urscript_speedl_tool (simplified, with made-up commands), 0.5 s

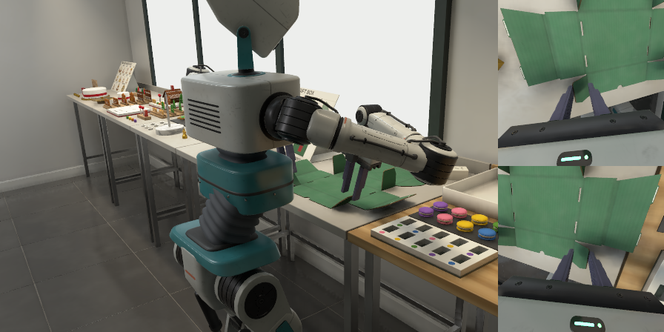R 280 527 1341, -15 96 23, 53 28 -80, 37. L 112 528 1594, 15 96 -23, 53 -27 -80, 37. Base. Camera 582, -2 30 95, 100 6 0

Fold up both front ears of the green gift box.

right: speedl(in_tool([0.000, -0.117, 0.002, 0.26, 0.01, -0.01]), a=5)
right: rq_move(183)
left: speedl(in_tool([0.001, 0.117, 0.003, -0.29, -0.01, -0.01]), a=5)
left: rq_move(183)
set_base([0.000, 0.000, 0.000])
